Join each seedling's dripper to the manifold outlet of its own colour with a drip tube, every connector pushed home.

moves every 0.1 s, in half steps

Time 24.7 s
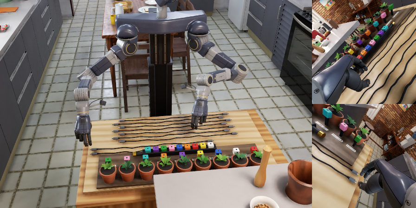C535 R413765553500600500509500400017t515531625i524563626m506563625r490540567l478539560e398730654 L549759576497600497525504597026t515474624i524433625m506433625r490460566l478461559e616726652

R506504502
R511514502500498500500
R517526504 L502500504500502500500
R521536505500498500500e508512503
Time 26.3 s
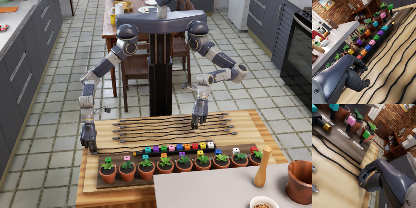C535 R418777553500600499510499401009t515534625i524558626m506558626r490540567l478539560e401735656 L549759576497600497526504597026t515474624i524433625m506433625r490460566l478461559e617726652

Rt500508497i499497498m500498498r500500499l500500499
Rt501514495i499494497m500495497r500500497l501500497
Rt502520493i498492497m500492497
Rt502518493i498492497r500500497l501501497
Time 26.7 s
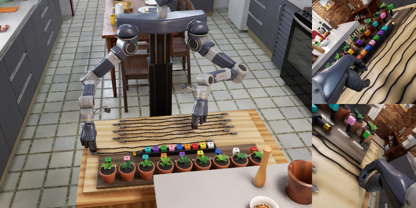C535 R418777553500600499510499401007t515535624i524558625m507557624r490540564l479539558e401735656 L549759576497600497526504597026t515474624i524433625m506433625r490460566l478461559e617726652

Rr500500497l501500497
Rt502517494m499493497r500500497l500500498
Rr500500497l500500498
hold
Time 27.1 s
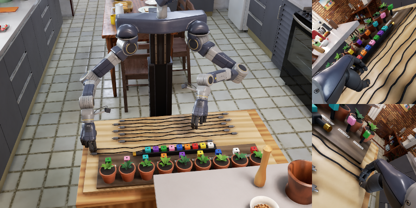C535 R418777553500600500510500401007t515536624i523558625m506558625r491540561l479539555e401735656 L549759576497600497526504597026t515474624i524433625m506433625r490460566l478461559e617726652

Rr500500497l500501498
R501500503
R501494503
R503482502500498500500r499501499l500501498
R509458504497496498500
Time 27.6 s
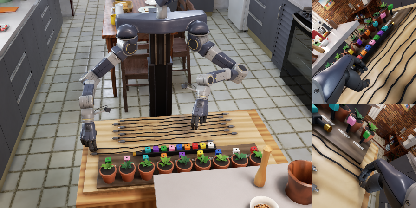C535 R418776553500600500511500401007t515536624i523558625m506558625r491540558l479540553e401735655 L549759576497600497526504597026t515474624i524433625m506433625r490460566l478461559e617726652

R520436506493496495500
R534422511490494490500r500501499l500501499e488486504
R544416513486490488500e488488507
R550412515485490487500e493494507
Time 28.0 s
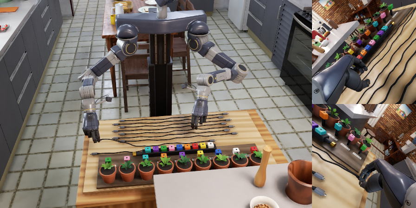C535 R425760554506600493516492402007t515536624i523558625m506558625r490541556l478542551e399732657 L549759576497600497526504597026t515474624i524433625m506433625r490460566l478461559e617726652

R553412514483488486500r500502499e495496504
R553412514483488486500e494494501
R555412516483488486500e497494498
R555412516483488486500e499494494
